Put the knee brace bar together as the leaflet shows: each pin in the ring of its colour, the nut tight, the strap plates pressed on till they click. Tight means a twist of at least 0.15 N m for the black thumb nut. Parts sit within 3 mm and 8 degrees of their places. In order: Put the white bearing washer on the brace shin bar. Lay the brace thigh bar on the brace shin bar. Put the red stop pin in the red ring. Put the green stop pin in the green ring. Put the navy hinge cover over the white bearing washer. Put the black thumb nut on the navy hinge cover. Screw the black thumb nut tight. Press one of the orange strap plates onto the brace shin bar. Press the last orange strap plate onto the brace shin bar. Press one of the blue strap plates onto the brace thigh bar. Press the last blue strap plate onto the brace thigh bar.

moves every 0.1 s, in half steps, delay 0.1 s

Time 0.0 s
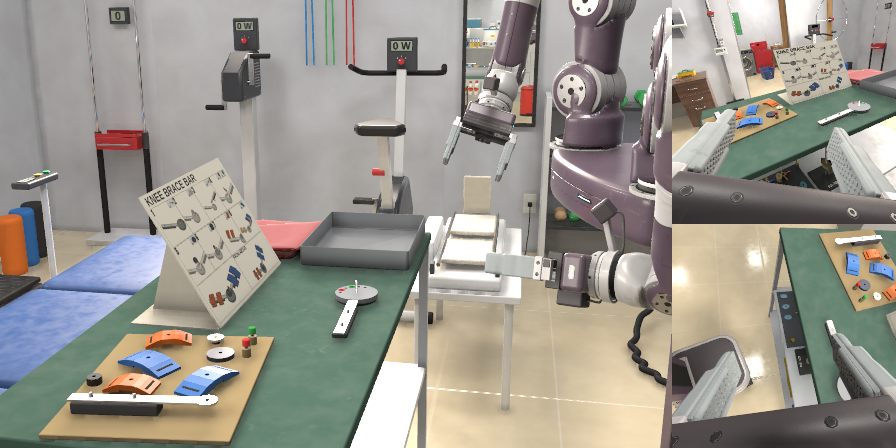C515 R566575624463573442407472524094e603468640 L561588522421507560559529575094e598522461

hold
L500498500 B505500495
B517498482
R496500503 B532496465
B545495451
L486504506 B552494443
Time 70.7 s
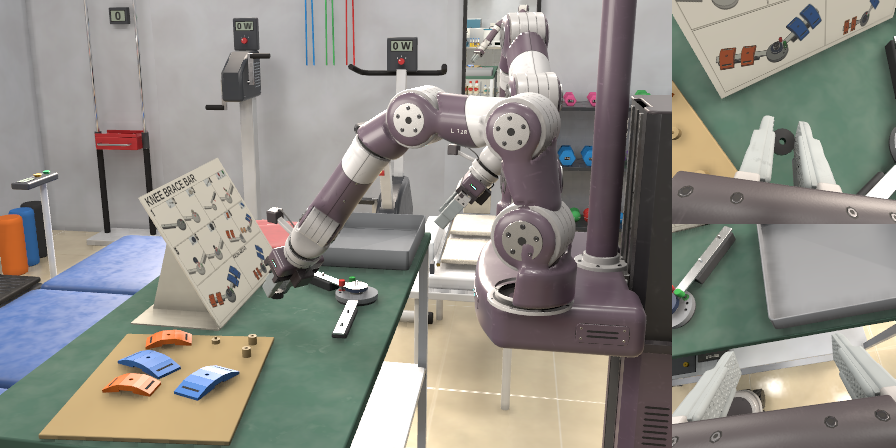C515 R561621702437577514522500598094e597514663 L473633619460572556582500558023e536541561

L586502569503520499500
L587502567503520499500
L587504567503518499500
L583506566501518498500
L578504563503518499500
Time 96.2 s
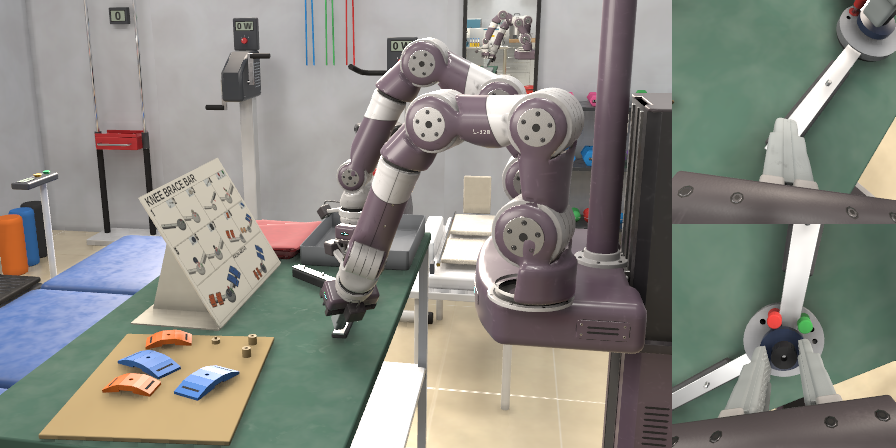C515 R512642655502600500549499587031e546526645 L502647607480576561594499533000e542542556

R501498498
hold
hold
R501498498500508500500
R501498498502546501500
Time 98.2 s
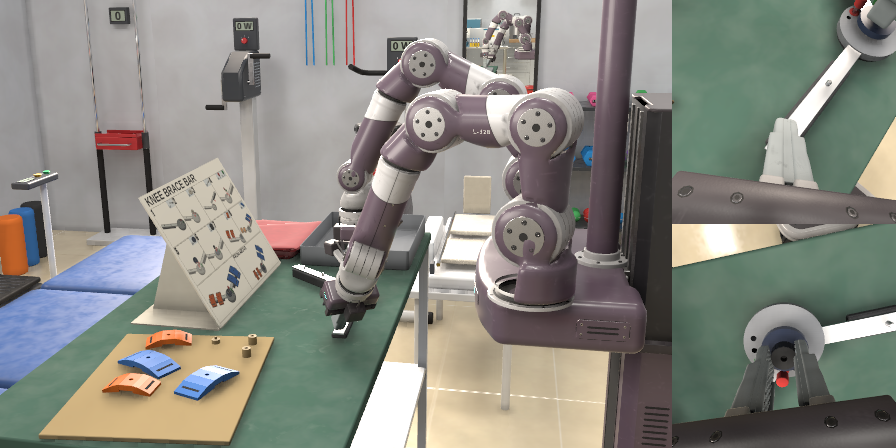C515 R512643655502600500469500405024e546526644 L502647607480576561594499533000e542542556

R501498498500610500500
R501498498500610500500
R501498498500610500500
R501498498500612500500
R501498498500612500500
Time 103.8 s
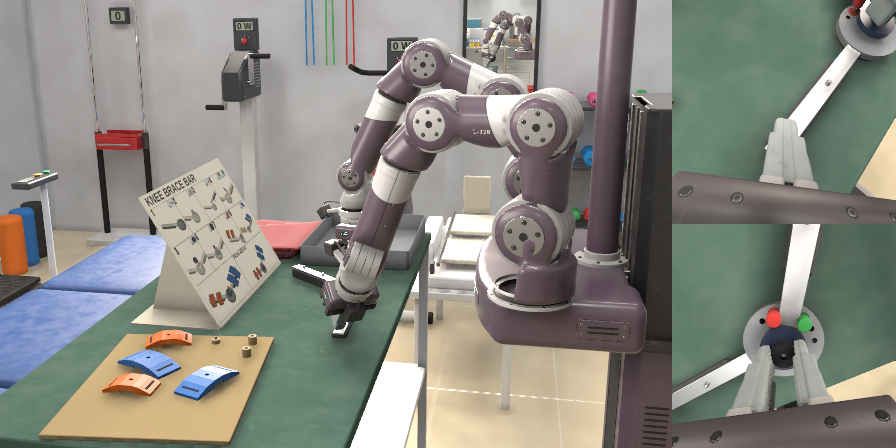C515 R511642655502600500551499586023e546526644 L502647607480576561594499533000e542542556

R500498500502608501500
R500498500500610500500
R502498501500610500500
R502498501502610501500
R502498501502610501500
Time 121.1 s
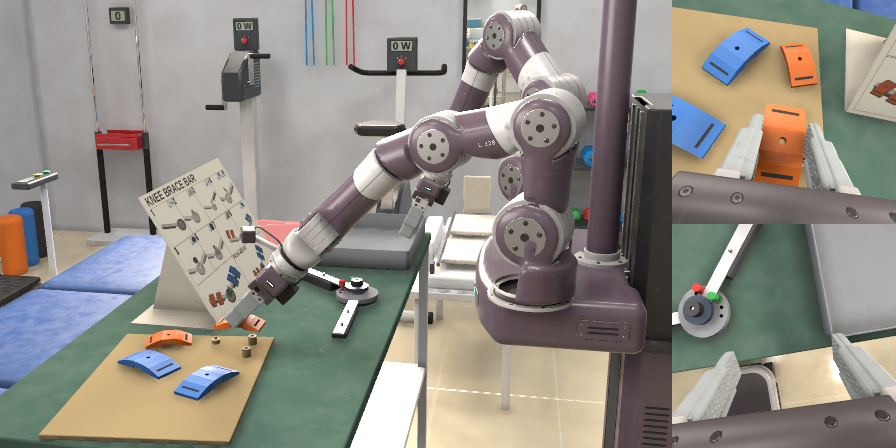C515 R541622683459591509521500598094e587513644 L457635587432572513520500598043e543550554

L584508573
L584508573
L587510572
L585510571502500501500
L584512573
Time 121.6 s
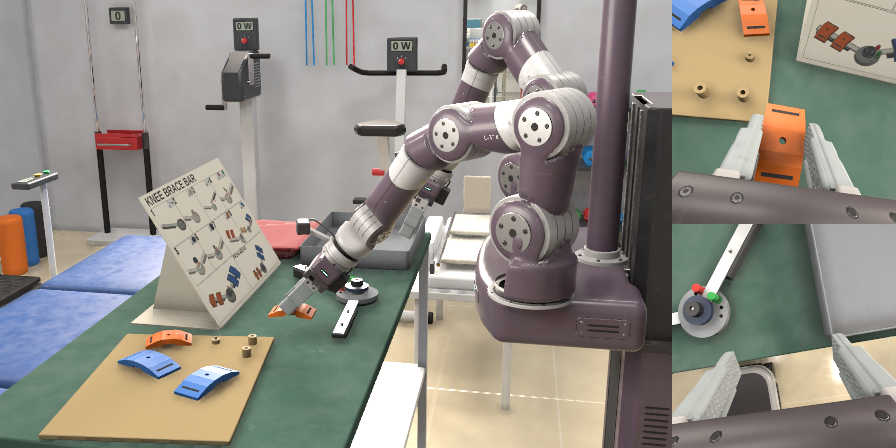C515 R541622684459591509522500598094e586513644 L480637607432572512518500598043e552547562

L582514572
L580514568
L567510557
L554510544
L538506531
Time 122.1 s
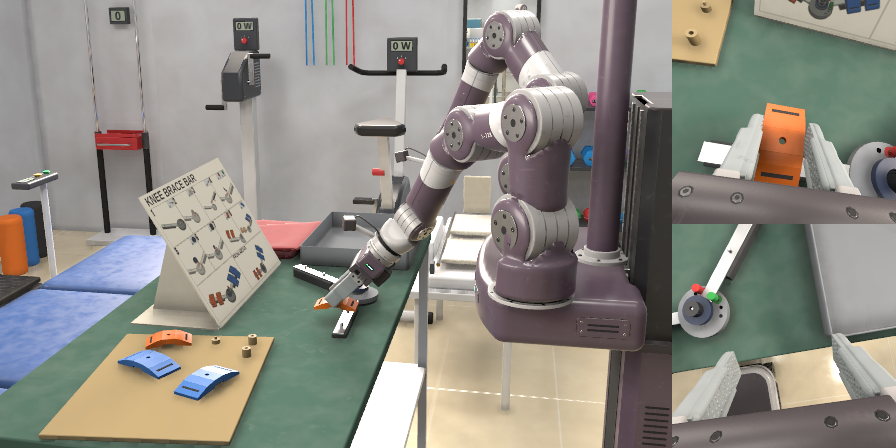C515 R541622684459591509522500598094e587513644 L500641625431571512518500598043e560550573

L524504519
L512502511
hold
L502498501
L501498498
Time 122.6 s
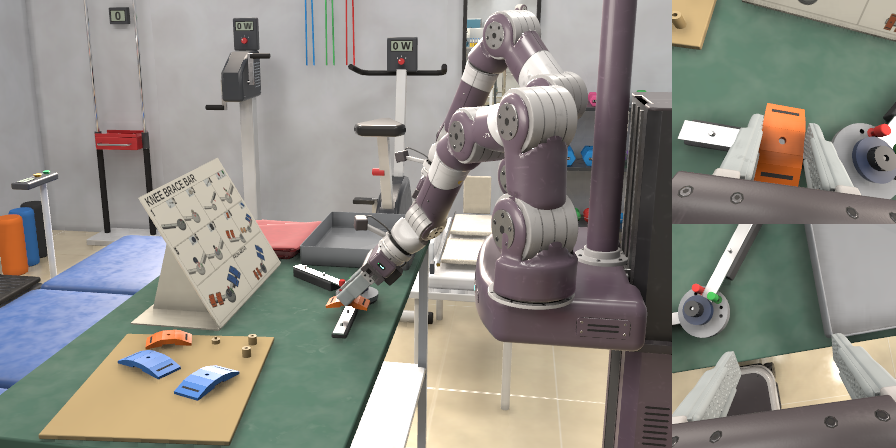C515 R541622684459591509522500598094e587513644 L504641628431572513518500598043e561550575

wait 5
L499498497
hold
hold
hold
L499506493499500497500
L499512488499502497500
L500514491e495502504
L500510496e495500509
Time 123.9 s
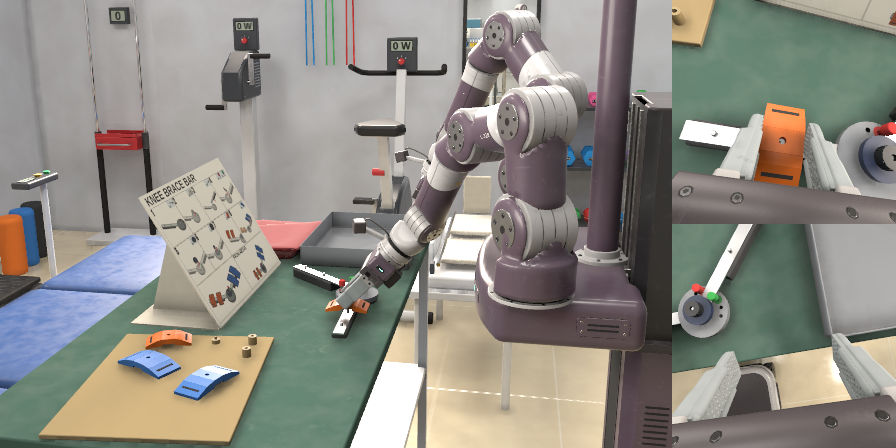C515 R541622684459591509522500598094e587513644 L504643627432573513519500598043e560551575

L501508498e495500509
L501508498e496502507
L501510498e495502509
Re501500498 L501510498e494502511
L501508498e496504507
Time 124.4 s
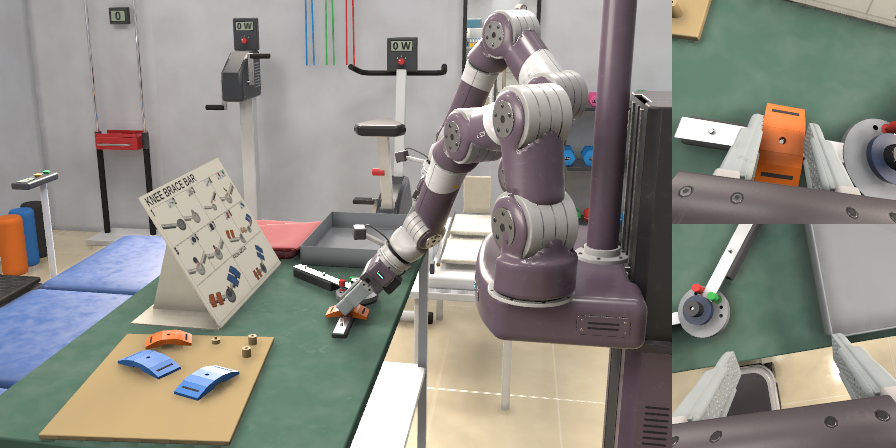C515 R541622684459591509522500598094e586513644 L504646626432573513519501598043e559551578

Re502500496 L501510498e495502509
hold
L498510499
hold
hold
L499506497
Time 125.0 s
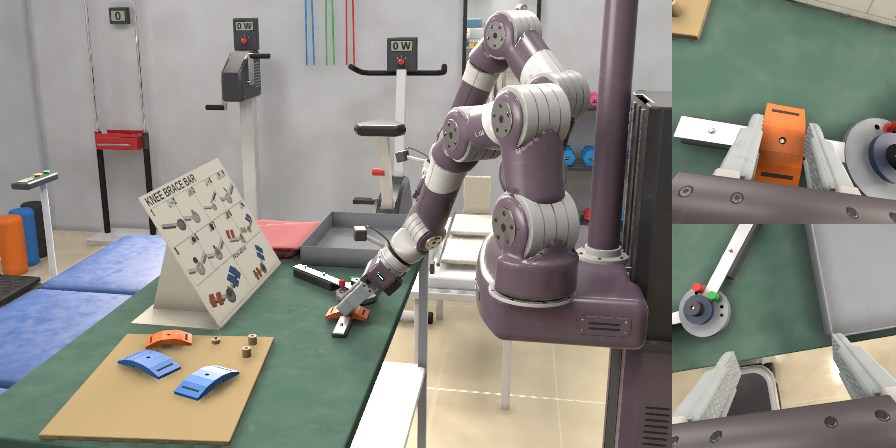C515 R541622683459591509522500598094e587513644 L504646626432572513519500598043e559551579

L499502497
L501498498
L501494498
L501492498
hold
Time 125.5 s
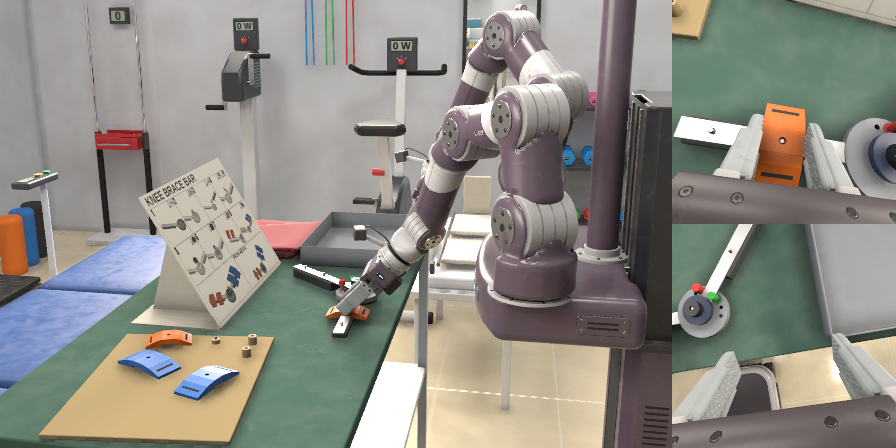C515 R541622684459591509522500598094e587513644 L504646626432572513519501598043e559550579

hold
hold
L500500500
L500502500
L501502498
L502500496500500500514
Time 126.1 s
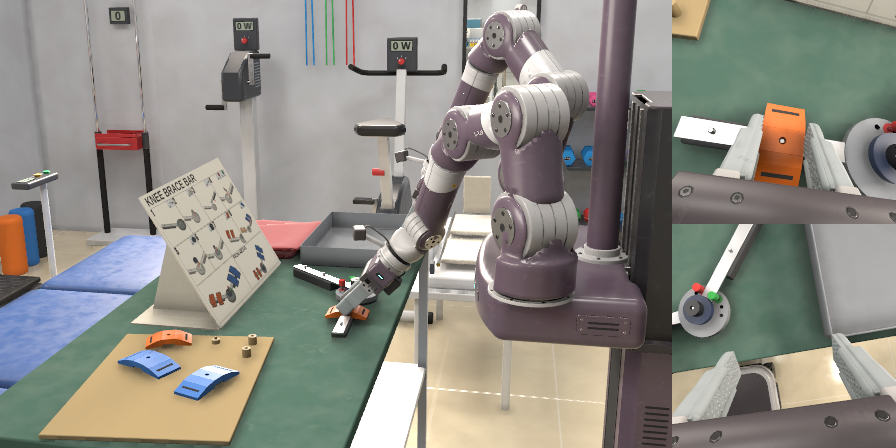C515 R541622684459591509522500598094e587513644 L503646627432572513519500598043e559550579

L502500496498500499510
hold
L499500497501500498500
L499496497
L501484498
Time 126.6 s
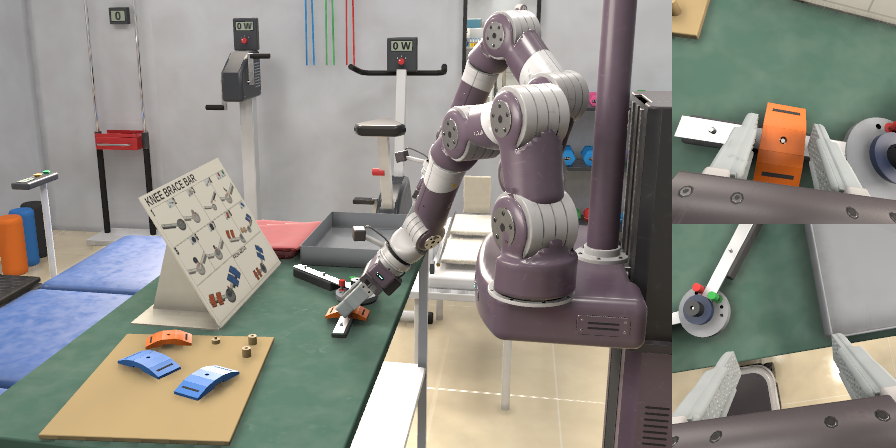C515 R541622684459591509522500598094e587513644 L503647627433573513519501598053e559550579

L501472498
L501460498
L502454496
L501462498
L499474497
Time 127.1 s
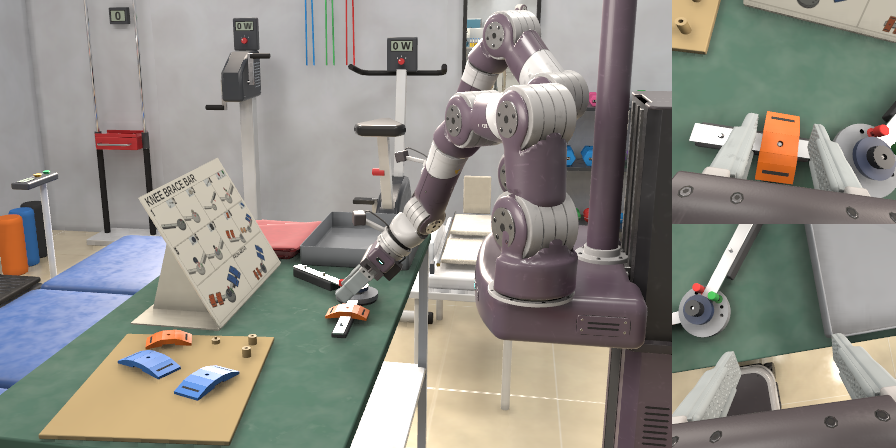C515 R541622684459591509522500598094e587513644 L504638627433573513520500598053e560544577

L499484497
hold
hold
hold
R501494498 L500494500
R501480498e500482500 L501480498e499480502
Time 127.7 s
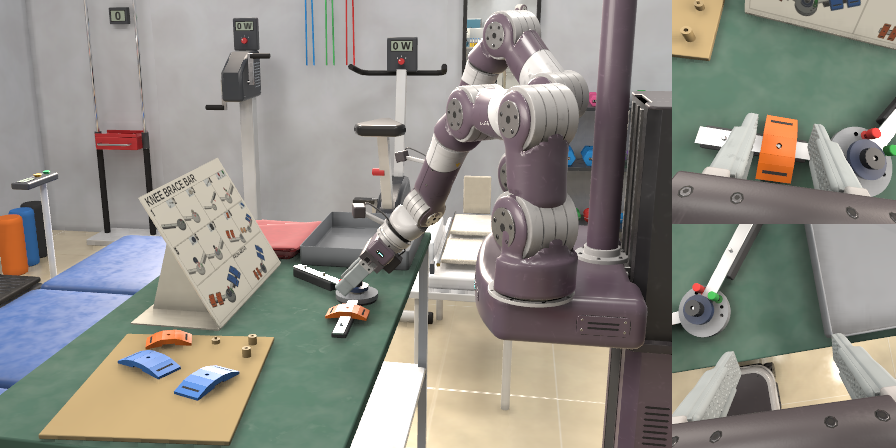C515 R541622684459591509522500598094e587513644 L504635627433573513519501598053e560541576

R501466498e499466502 L501466498e499464502
R501458498e499458502 L501458498e499460502
R499464497e499464502 L499464497e500466500
R499478497 L499478497e500480500
Le500496500
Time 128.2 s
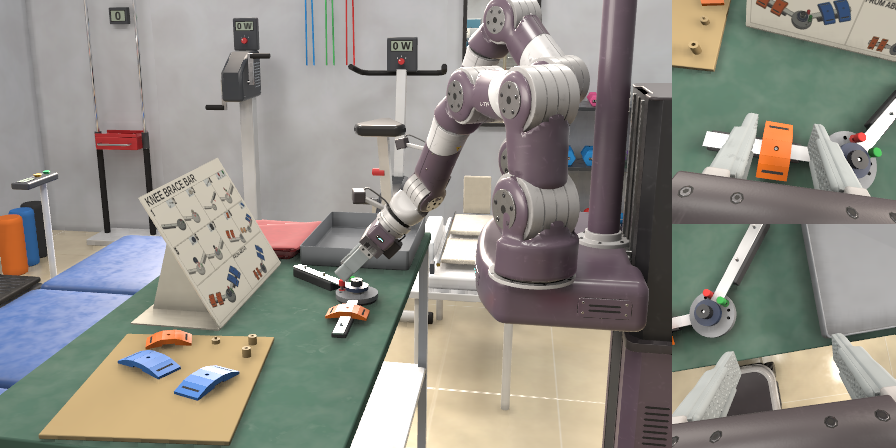C515 R541614684459591509522500598094e586504644 L503626627433573513519501598053e560533576

hold
hold
hold
L500496496
L499490488500498500500
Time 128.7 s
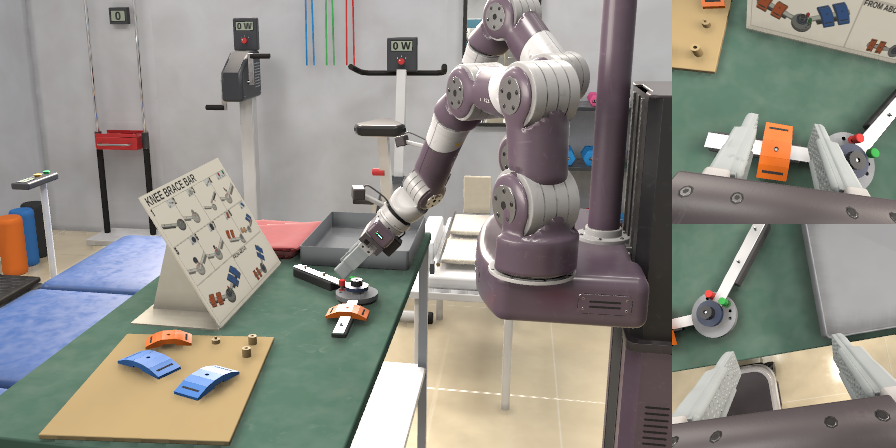C515 R541613684459591509522500598094e586504644 L503626627433573513519501598053e560533576

L495480475500496500515
L487464455500490500500
L476450438502486501500
L457452431501484503500
L437460429499482502500
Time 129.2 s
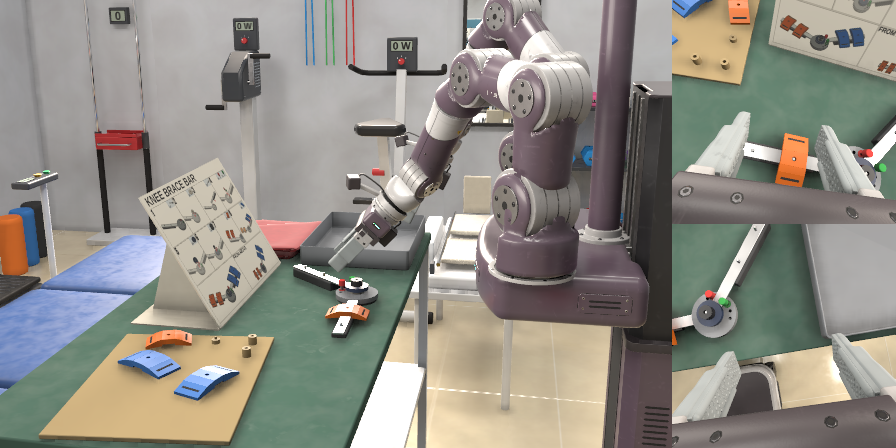C515 R541613684459591509521500598094e586504644 L499618616432572509512499599068e560527569

L421472439498482499500
L410480451500484500500
L403486461499486502500
Re501500498 L402490467499488502500e438492520
L399492473499490502500
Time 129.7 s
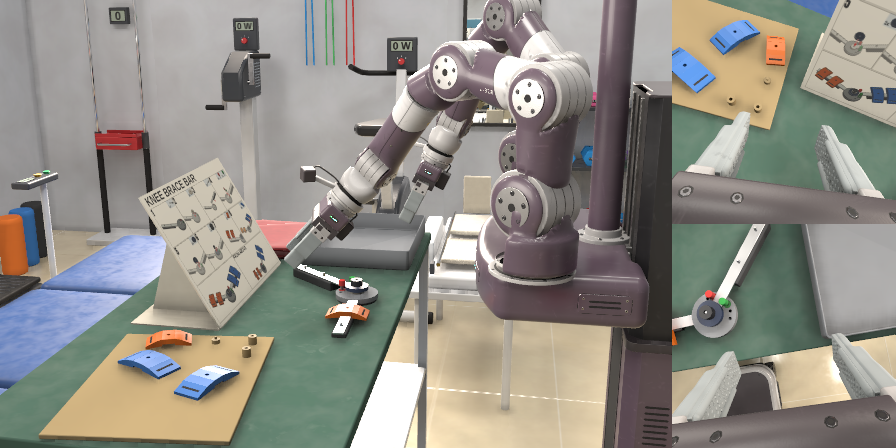C515 R541613684459591509522500598094e587504644 L477612603431573499498500600068e552524565

R501498498 L398496479499492502500
L397500481501492503500
L399502482501492503500
L400506484501492503500
L402508485501494503500
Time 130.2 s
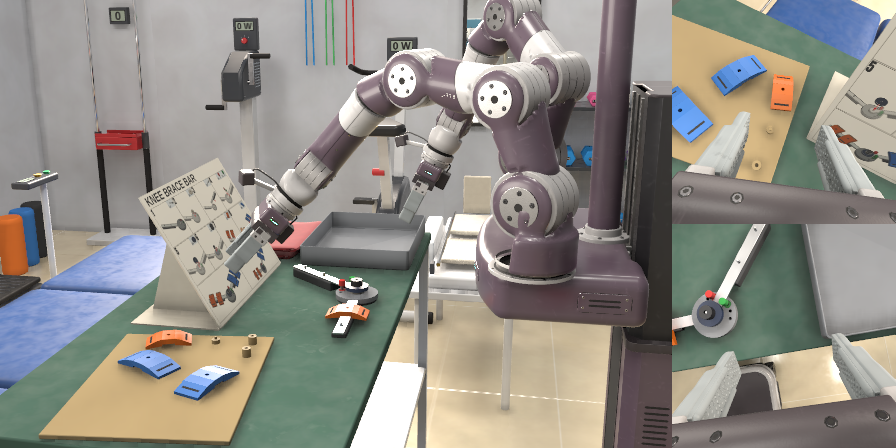C515 R541613684459591509522500598094e587505644 L450613598432573493490500600068e534527569

L404508486501494503500
L410508487501494503500
L426508491501496503500
L444504491501496503500
L463502494
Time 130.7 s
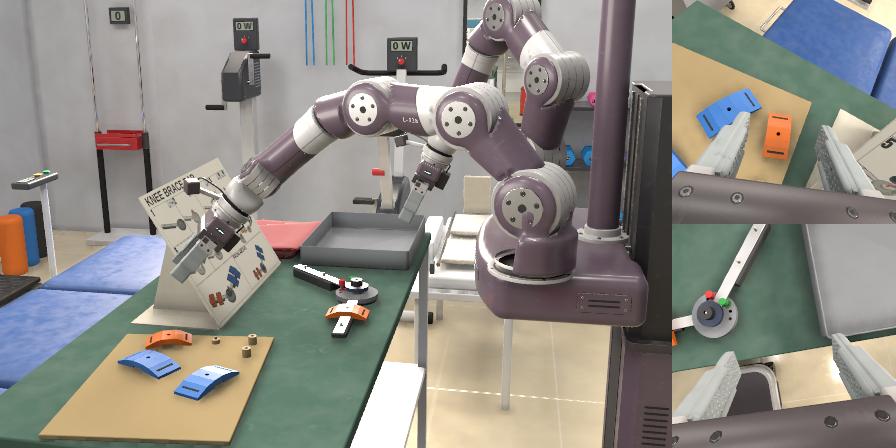C515 R540613684459591509522500598094e587505644 L425616595432573489484500599068e517539571

L477500497
L488500498
hold
L499498497499500502500
hold
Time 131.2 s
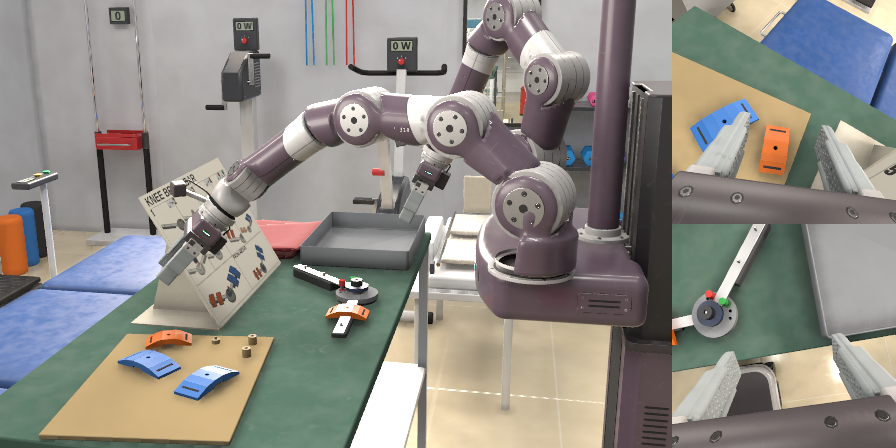C515 R540613684459591509522500598094e587505644 L421616595432572489484500599068e514542572

hold
R501500498e499502502 L503500499e502506501
R501508498e499510502 L503508499e502514501
R501524498e498524504 L501524498e500526500
R501540498e497536505 L501538498e497536501
